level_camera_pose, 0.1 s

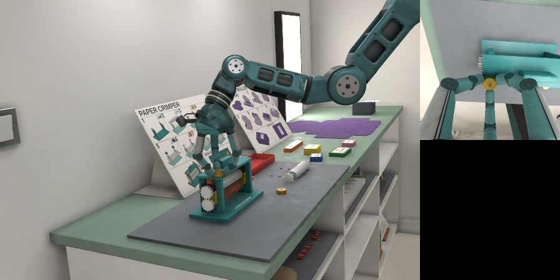R 0 280 1054, 1 100 0, 82 0 57, 27, tips 0 -23 152, 18 11 151, -18 10 151. Base. Camera 1277, -1 19 98, 100 7 0
R500570513501600500582500557027t500500500i500500500m500500500 B500500500

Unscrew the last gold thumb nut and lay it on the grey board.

R500570513500600500598500522026t500501500i500500501m500500501
